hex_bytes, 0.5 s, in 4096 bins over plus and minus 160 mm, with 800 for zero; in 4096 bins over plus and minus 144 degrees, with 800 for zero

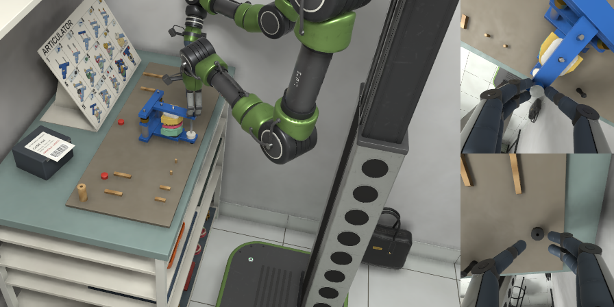R -56 1020 1531, 0 100 0, 20 0 98, 34, tips 0 -26 146, 12 25 147, -12 25 146. L -41 952 1205, 1 100 -1, -23 2 97, 19, tips 0 20 145, 12 -16 147, -12 -17 147. Base. Camera 1947, 5 68 73, 100 -8 0

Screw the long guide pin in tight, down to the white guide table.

800800800800800800BB580080080080080080080080080080180B8008028017EFFEF8007957D38008647E180085C7E2800800800
